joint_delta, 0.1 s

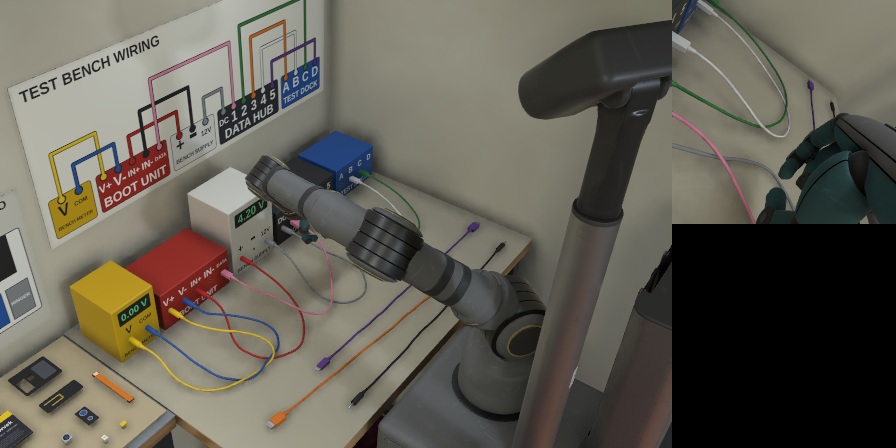R joints -53 49 -68 88 8 79 104, 473 -49 89, 3 -2 -100, -44 -90 1, 4, tips 14 27 90, 15 51 92, 6 37 62. Torso joints 501. Base. Camera -225 847 995, 47 -64 -61, -80 -60 2

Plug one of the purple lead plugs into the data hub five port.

R560478457571508496522499t500499500i500500500m500500500 B500500500
